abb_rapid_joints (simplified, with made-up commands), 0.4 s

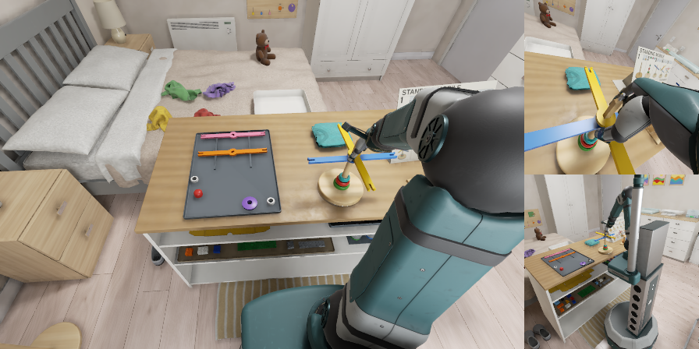R joints 25 8 124 7 25, 529 -189 984, 21 19 -96, 71 -71 2, 33, tips 15 14 125, 15 79 125, 7 44 74. Torso joints 573. Base. Head -5 50. Camera 17 166 1520, 64 -6 -77, -10 -100 0
MoveAbsJ [25.2,7.6,124.4,7.2,25.3], v10, fine, tool0;
g_MoveTo 33.2;
Set_thumb [15.2,13.5,124.5];
Set_index [15.2,79.5,125.4];
Set_middle [6.6,44.0,73.6];
Set_torso [572.6];
Set_base [0.0,0.0,0.0];
Set_head [-5.5,50.1];

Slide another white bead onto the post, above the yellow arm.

MoveAbsJ [26.8,0.8,121.7,16.4,25.9], v150, fine, tool0;
g_MoveTo 26.6;
Set_thumb [15.3,18.5,124.5];
Set_index [15.2,75.0,125.4];
Set_middle [6.6,44.0,73.7];
